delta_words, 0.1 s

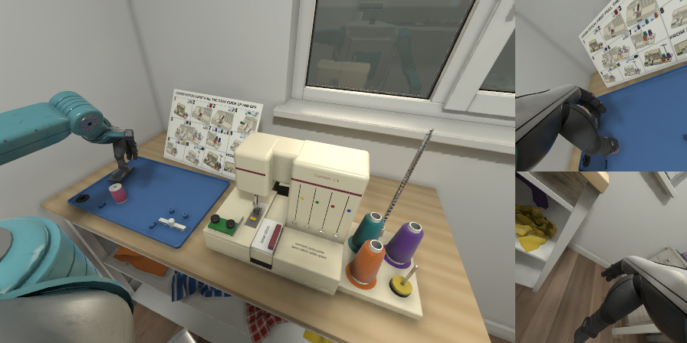R 441 664 -140, 0 100 0, 68 0 74, 96, tips 15 -12 123, 21 106 124, 4 106 125. L -381 365 533, -5 100 1, 18 2 -98, 51, tips 15 -14 124, 24 -80 125, 6 -80 125. Base. Head 43 37. Camera 1342, 0 60 80, 100 0 0

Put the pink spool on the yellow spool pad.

R right 0 L left 43 down 33 away 9 ccw 5 tipright 1 open 1t500499500i500500500m500501500
